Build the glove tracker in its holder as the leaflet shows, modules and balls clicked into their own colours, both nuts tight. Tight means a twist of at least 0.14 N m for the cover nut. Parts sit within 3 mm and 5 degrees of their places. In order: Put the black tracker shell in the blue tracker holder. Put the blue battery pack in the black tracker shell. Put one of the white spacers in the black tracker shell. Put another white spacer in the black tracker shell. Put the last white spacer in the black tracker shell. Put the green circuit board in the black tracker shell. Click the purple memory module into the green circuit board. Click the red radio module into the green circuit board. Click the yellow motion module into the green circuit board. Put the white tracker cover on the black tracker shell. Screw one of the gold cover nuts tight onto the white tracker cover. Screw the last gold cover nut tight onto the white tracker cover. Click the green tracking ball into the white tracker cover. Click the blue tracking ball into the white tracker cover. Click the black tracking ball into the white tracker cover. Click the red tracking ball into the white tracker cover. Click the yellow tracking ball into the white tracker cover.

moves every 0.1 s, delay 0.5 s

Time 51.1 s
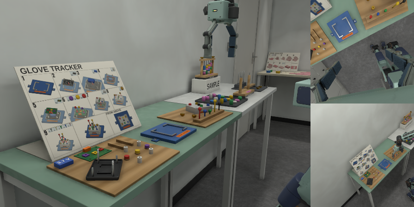C513 R556511476500600499572501569138e637406482

hold
B500501500
B501504502
B502508504
B503513506
B504517507
B505521508
B506524510
B506527512
B507530513
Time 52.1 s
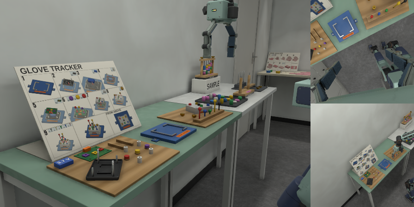C513 R555511475499600499572501570138e636406481

B507533514
B508535515
B508537516
B509538516
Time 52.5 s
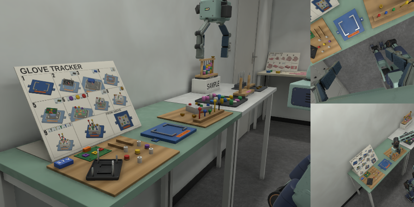C513 R547511468499600499570501572138e628406476

B509538516
B508538517
B508538517
B508537516
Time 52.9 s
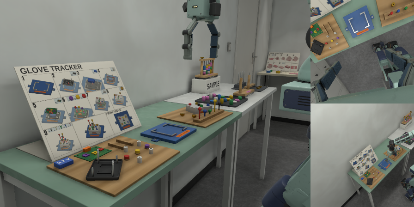C513 R535511455500600499567501574138e615406467

B508536515
B508533514
B507532514
B507529513
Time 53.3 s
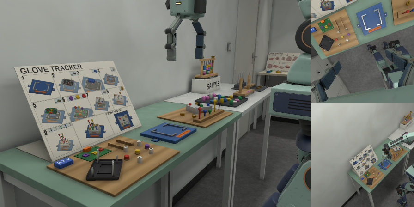C513 R521511440500600499563501578138e601406455

B506526511
B505523510
B504520508
B504516507
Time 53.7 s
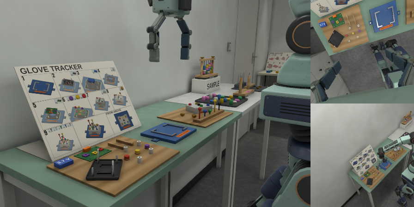C513 R509511425500600499559501581138e588406444

B503512505
B502507503
hold
hold
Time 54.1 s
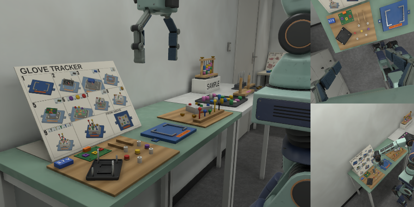C513 R501511413500600499556501583138e579406435

hold
hold
hold
R499509500500501500460
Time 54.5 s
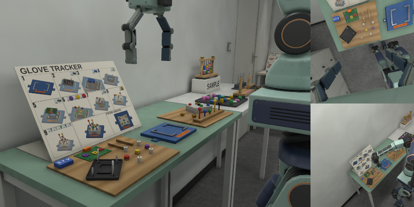C513 R497511408500600499555501584138e574406431

R496520500500504500500
R489531499500510500500
R483538498500516500500
R477541497500521500500
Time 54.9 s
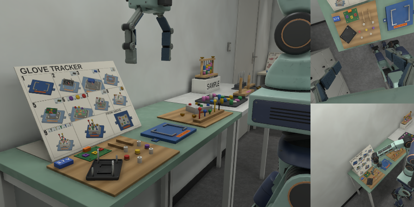C513 R497511408500600499555501584138e574406431

R472541496500525501500
R470542496500528501500
R470543496500529501500
R470542496500529501500
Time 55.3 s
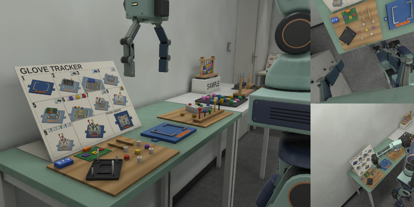C513 R494519408500600499561501579118e568407433

R471541497500527501500
R474538497500524501500
R479533498501519501500
R487521498501512502500
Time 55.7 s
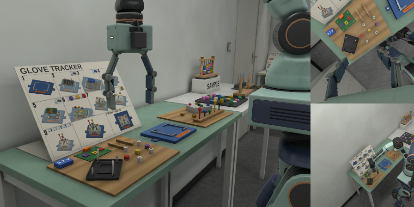C513 R483538406501600500585500552098e549416434

R494511499500506502500
R497504500
hold
hold
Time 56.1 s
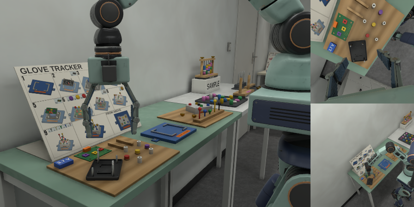C513 R471556404502600500599499514098e533428430

R500500500500500500500
hold
R500500500
hold
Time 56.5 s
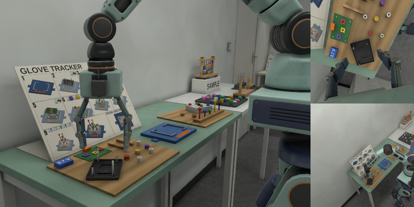C513 R468563404500600500600500502098e528433427

R501500499
R501502498
R501504497
R501506497
R501514497500500501500
R500522497
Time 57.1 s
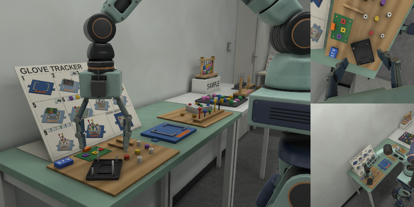C513 R468563404500600500600500502098e528433427

R500525498
R500524500
R500517500
R500509500e495506502
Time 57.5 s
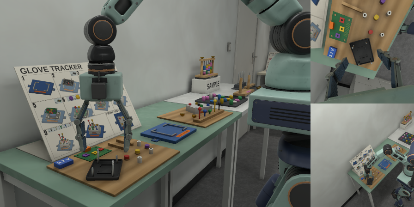C513 R468564403500600500600500503098e528433426

R500503500
hold
R500500500
R500500500500500500470
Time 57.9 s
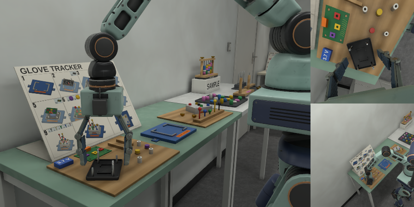C513 R468574402500600500600500502098e523439425

hold
hold
hold
hold
hold
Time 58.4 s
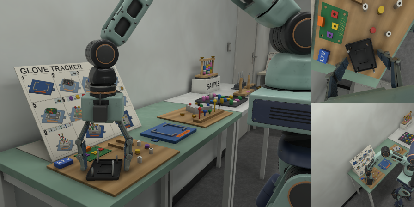C513 R468577402499600500600501503098e522440425

hold
hold
R500494501
R501488503500498500500
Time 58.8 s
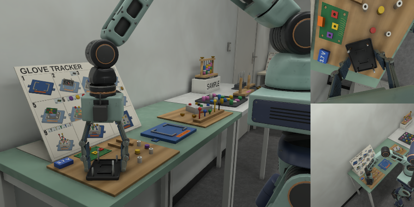C513 R468577402499600500600501503079e522440425

R505482508500492500500
R510482516500486500500
R516488528500475499500
R523496539499465499500
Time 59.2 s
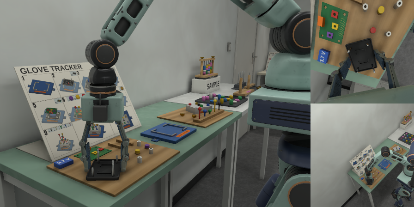C513 R468577402499600500600501503079e522440425

R528500549499457499500
R532500555499451500500e522492553
R534500557499448500500
R534500559499448499500
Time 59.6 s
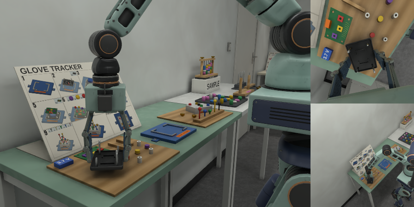C513 R470570406499600500599501514079e526435429

R535500559499448499500
R535500558499448500500
R534500558499448500500e541506551
R533501557499449500500
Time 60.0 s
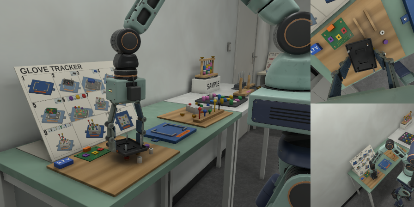C513 R481569426499600499572502569079e534430447

R532501555498451501500
R529500549498456501500
R523500539500464501500
R516501528500475500500
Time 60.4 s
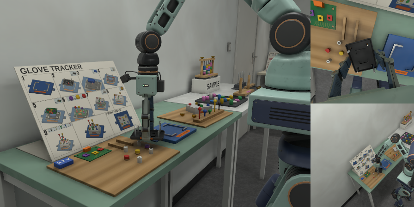C513 R496569452500600497502503600079e548429470

R510504516500485500500
R504507508500493500500
R501506503
R500503500501499500500
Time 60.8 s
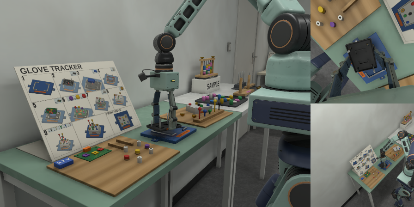C513 R510569475501600494435505576079e567434489

hold
R500500500500500500500
hold
hold
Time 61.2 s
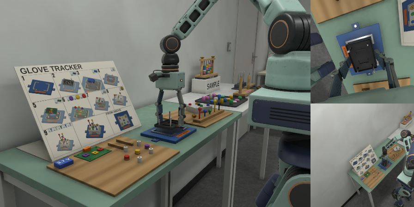C513 R514571483501600494417504556079e574437494

hold
R499501499
R498502499
R498502499499500500500e501505504
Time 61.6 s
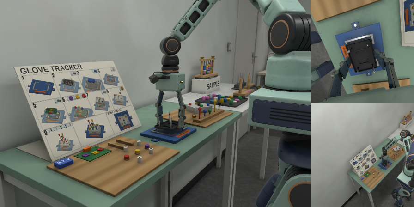C513 R514572484501600495417504555079e573437494

R498503499e502505505
R499504499
R500504499
R500503501
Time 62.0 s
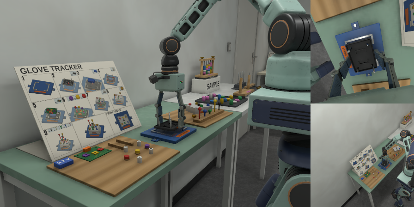C513 R514572483501600495417504556079e573437494

R500501502500500501500
R500501502502500501500
R500502500503500501500
R499503499503500501500
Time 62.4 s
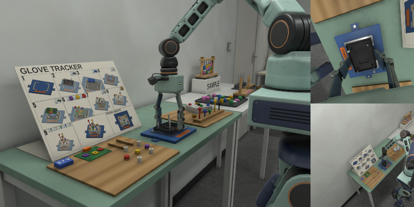C513 R513574483501600494417505556079e572439495

R500504500502500501500
R500503500
hold
R499501500500500500500
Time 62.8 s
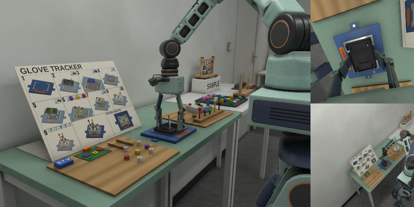C513 R514575483500600495417503556079e572439495

hold
hold
R500500500500500500500
hold
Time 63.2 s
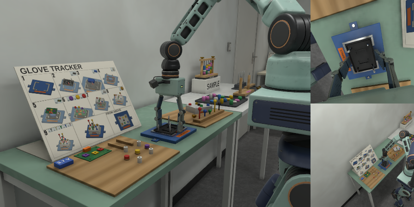C513 R514576483499600498417500556079e570438493

hold
hold
R500500500500500500514
R500500500500500500513
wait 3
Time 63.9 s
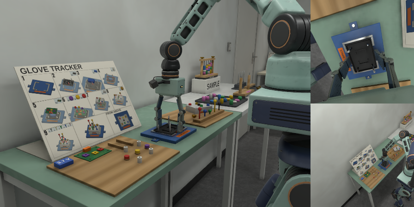C513 R514576483499600499417500556079e569437493

R500497500
R500491500
R500479500
R500468500
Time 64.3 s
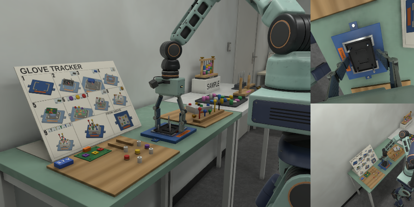C513 R514576483499600499417500556092e569437493

R496469496
R491477491499500500460
R480489482499501499460
R470496472500501499460e474505495
R461500464500501500460e465508494
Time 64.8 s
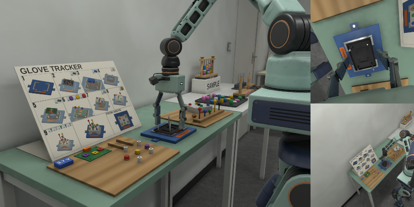C513 R513571483499600499417500556092e572435492

R457500461500501501471e461509491
R456500459e459511487
R456500458e459513485
R455500457500501501500e460514483
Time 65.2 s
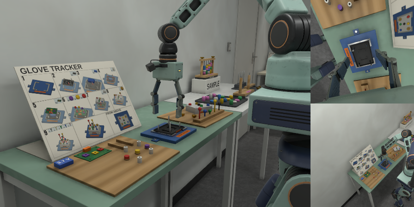C513 R509561479499600498417500556083e573430487

R455500458e461516482
R455500458500501501500
R456499459
R456499458500501501500
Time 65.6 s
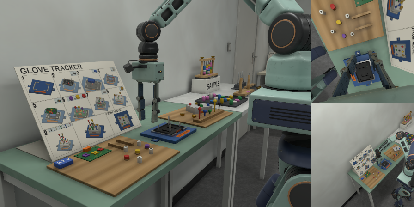C513 R492561462500600498418501557042e557434483

R456500458
R455503458500501501500e466527471
R455506458e467531470
R460515463499501501500
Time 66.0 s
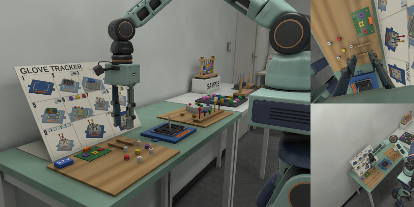C513 R472561444500600499419501558042e539441475

R466524468
R478523480
R488515490
R495507498
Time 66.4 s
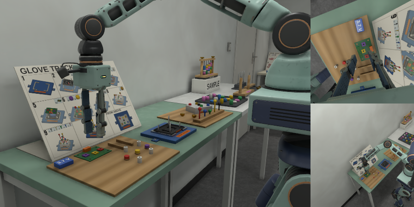C513 R453561425500600499420501560042e523451462

R499503500
hold
hold
hold
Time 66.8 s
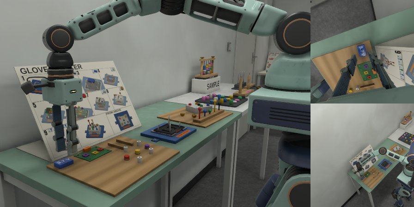C513 R440569411501600498420502560042e512465449

R499504500501501500500
R500508500
R500510499
R500509499
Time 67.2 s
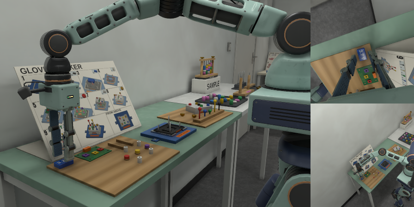C513 R438571410500600498420501560042e511467448

R500505500
hold
R500500500
R500500500500500501474
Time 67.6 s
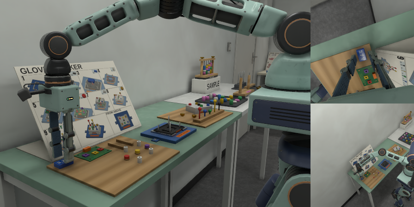C513 R438573410499600499421500561042e511468448

hold
R500500500500500500500
hold
hold
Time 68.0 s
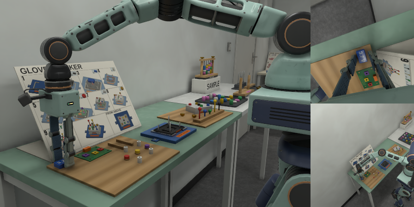C513 R438576410500600499421500561042e510469447

hold
hold
hold
R500496500
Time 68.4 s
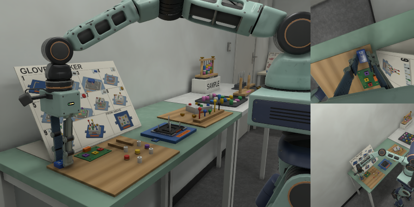C513 R438576410499600499421500561027e511469447

R501489501
R504476504
R510466509
R520468520499500499500e519472523
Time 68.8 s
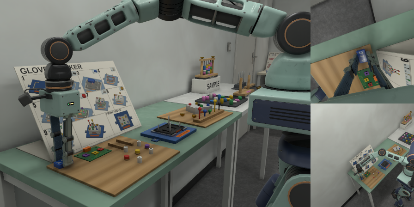C513 R438576410499600499421500561027e511469447

R530475529e525472533
R538486537498499498500e529474537
R542495540498498498500
R543500541498499498500
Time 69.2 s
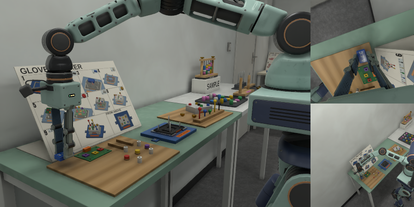C513 R439568411499600499421499561027e512465448

R543501542498499498500
R543501542498499498500e535485531
R542500541498499498500e535488529
R543500541e537488526
